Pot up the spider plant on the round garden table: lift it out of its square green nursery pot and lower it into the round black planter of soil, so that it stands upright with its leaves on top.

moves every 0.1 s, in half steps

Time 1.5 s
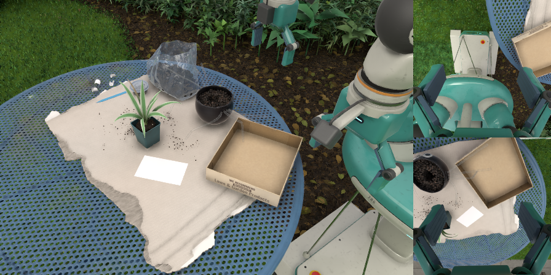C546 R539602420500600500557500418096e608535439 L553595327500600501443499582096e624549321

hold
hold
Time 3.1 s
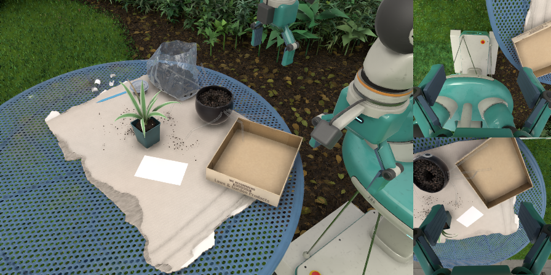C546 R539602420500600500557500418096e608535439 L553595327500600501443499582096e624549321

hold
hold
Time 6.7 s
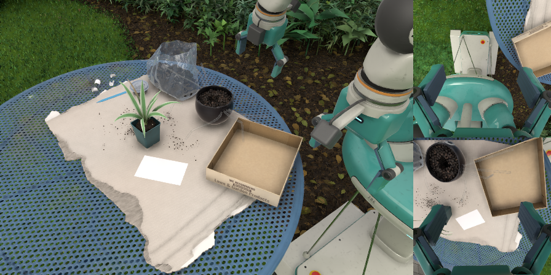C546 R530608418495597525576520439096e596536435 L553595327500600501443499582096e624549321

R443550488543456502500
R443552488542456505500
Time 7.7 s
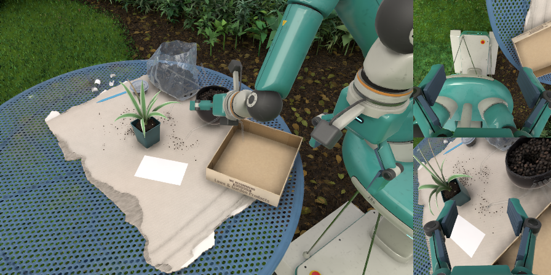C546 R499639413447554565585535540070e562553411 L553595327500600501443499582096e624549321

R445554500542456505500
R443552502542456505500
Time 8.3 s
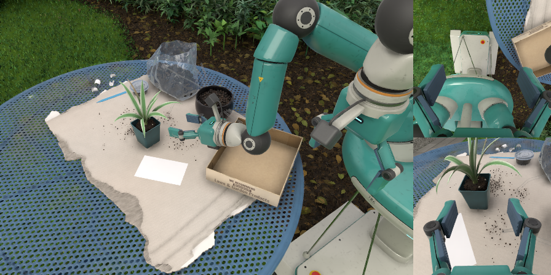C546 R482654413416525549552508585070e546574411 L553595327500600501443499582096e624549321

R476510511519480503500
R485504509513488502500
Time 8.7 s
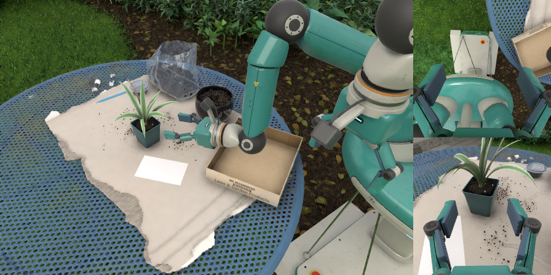C546 R478656414411519542543500590070e543579414 L553595327500600501443499582096e624549321

hold
hold
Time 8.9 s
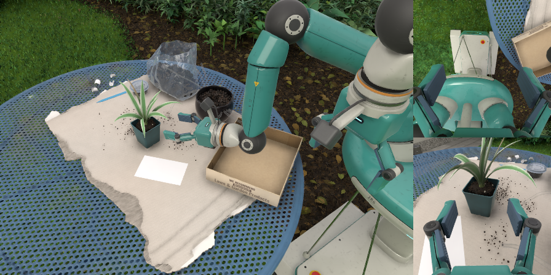C546 R478656414411519542543500590070e543579414 L553595327500600501443499582096e624549321

R500496502
R501494504
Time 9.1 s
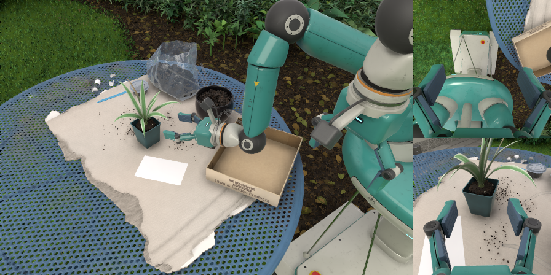C546 R478656414411519542543500590070e543578414 L553595327500600501443499582096e624549321

hold
R502496502
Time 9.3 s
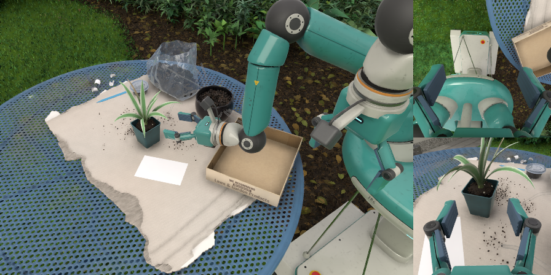C546 R478656415411519542543500590070e544578414 L553595327500600501443499582096e624549321

hold
hold
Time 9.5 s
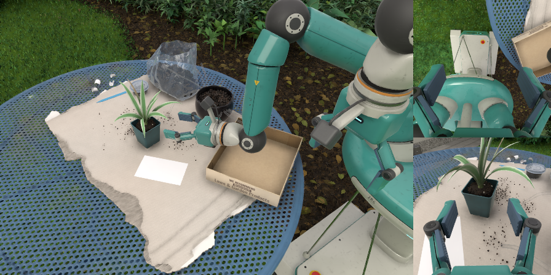C546 R478656415411519542543500590070e544578414 L553595327500600501443499582096e624549322

R498498500
R487498506
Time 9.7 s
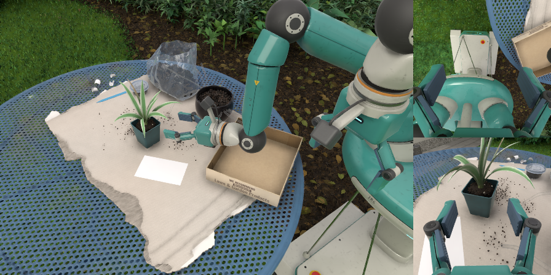C546 R478656415411519542543500590070e544578414 L553595327500600501443499582096e624549322

R474502511
R459504518
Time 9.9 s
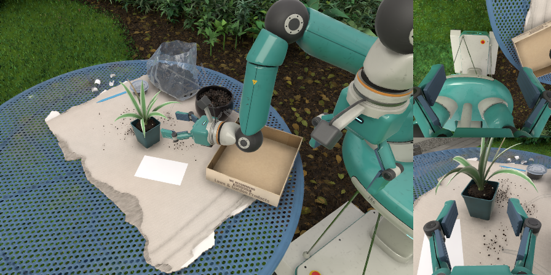C546 R475656416412519542543500590070e543579415 L553595327500600501443499582096e624549321

R446506524
R440508527
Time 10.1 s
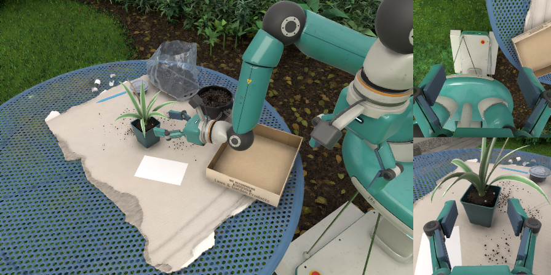C546 R469657418412519543543500590070e542581417 L553595327500600501443499582096e624549321

R444508527
R453506523
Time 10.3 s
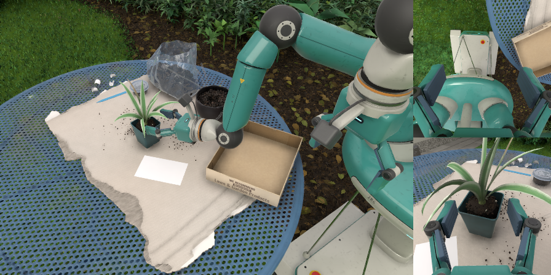C546 R462658421412519543543500590070e541584418 L553595327500600501443499582096e624549321

R463504519500498500478
R470502516
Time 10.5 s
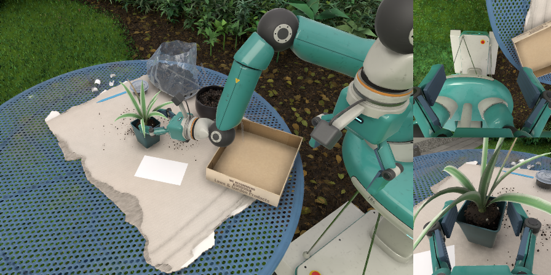C546 R458659423411519542543500590070e541586419 L553595327500600501443499582096e624549321

R478502512
hold
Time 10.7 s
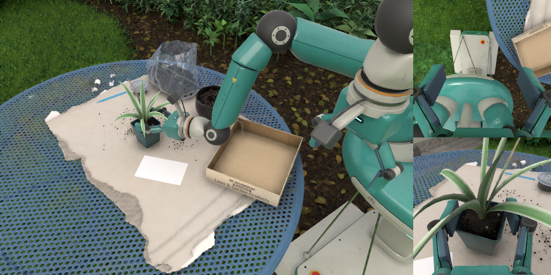C546 R455660425411519542543500590058e540587420 L553595327500600501443499582096e624549321

R498498500
hold
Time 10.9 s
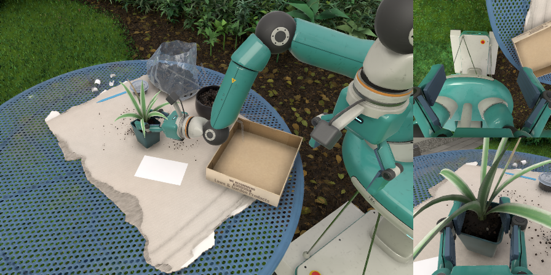C546 R455660425411519542543500590048e540588420 L553595327500600501443499582096e624549321

R500496500500500500473
hold
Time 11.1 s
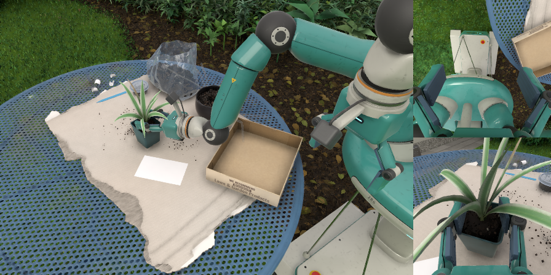C546 R455660425411519542543500590043e540588420 L553595327500600501443499582096e624549321

hold
hold
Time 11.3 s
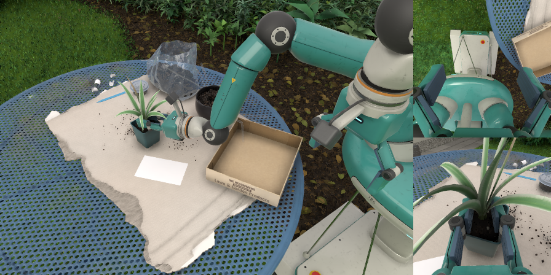C546 R455660425411519542543500590021e540588420 L553595327500600501443499582096e624549321

hold
hold
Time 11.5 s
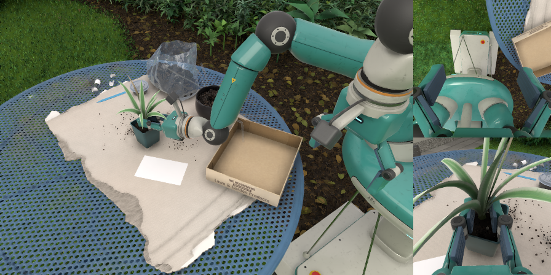C546 R455660425411519542543500590021e540588420 L553595327500600501443499582096e624549322

hold
hold
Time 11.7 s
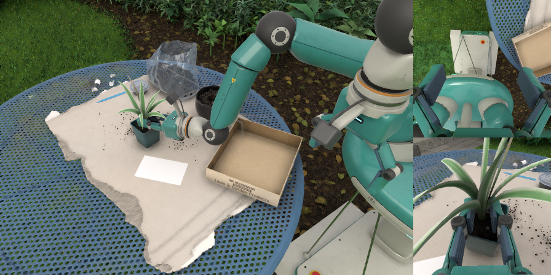C546 R455660425411519542543500590021e540588420 L553595327500600501443499582096e624549322

R502496502500500500494
hold
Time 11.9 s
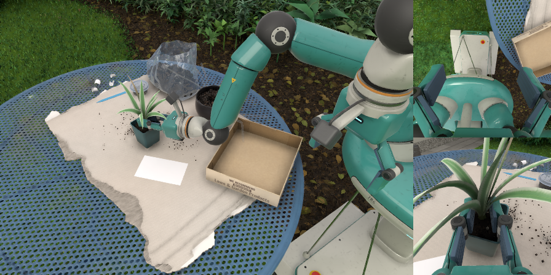C546 R455660425411519542543500590020e540587420 L553595327500600501443499582096e624549322

hold
R500498500
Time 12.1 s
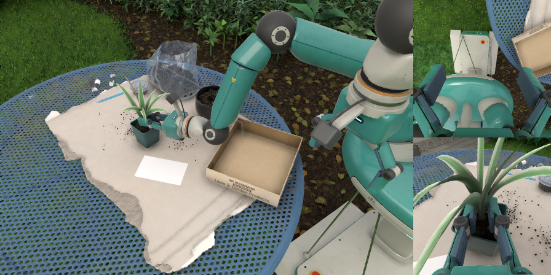C546 R455660425411519542543500590015e540587420 L553595327500600501443499582096e624549322

hold
hold
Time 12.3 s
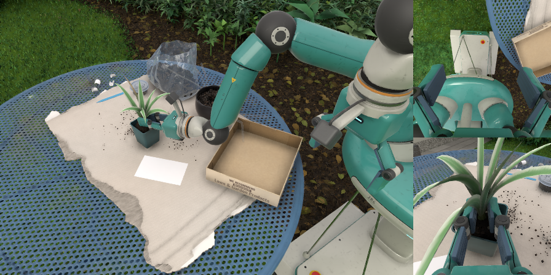C546 R455660425411519542543500590015e540588420 L553595327500600501443499582096e624549321

hold
hold
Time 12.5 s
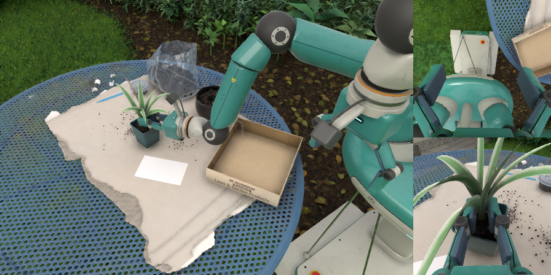C546 R455660425411519542543500590015e540588420 L553595327500600501443499582096e624549321

hold
R502498500
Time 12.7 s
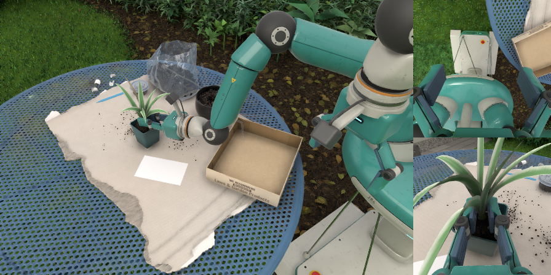C546 R455660425411519542543500590015e540588420 L553595327500600501443499582096e624549321

hold
hold
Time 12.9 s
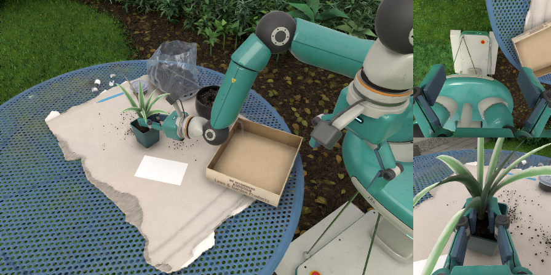C546 R455660425411519542543500590015e540588420 L553595327500600501443499582096e624549321

hold
R500496500500500500496
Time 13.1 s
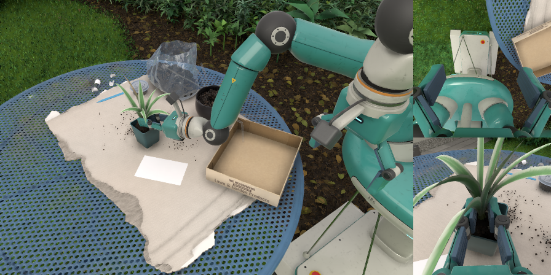C546 R455660425411519542543500590015e540588420 L553595327500600501443499582096e624549321

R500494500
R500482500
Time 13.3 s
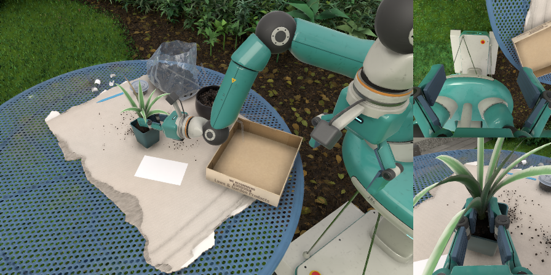C546 R455660425411519542543499590015e540587420 L553595327500600501443499582096e624549321

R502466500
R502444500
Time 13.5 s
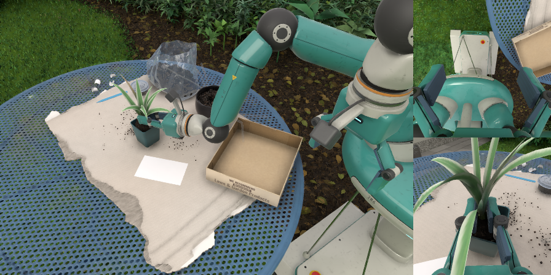C546 R455657424411519542543500590013e541585420 L553595327500600501443499582096e624549322

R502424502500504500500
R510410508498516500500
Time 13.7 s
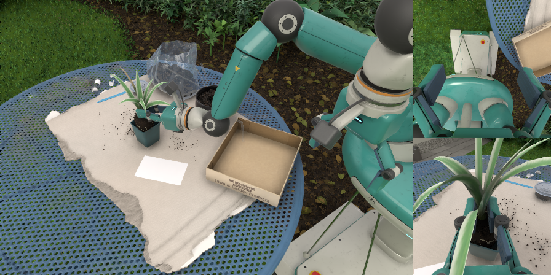C546 R455649425412519543544500590015e543579420 L553595327500600501443499582096e624549322

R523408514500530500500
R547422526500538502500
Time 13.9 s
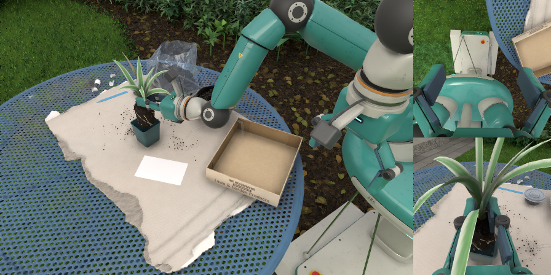C546 R457639426417519552553500585015e547573419 L553595327500600501443499582096e623549322

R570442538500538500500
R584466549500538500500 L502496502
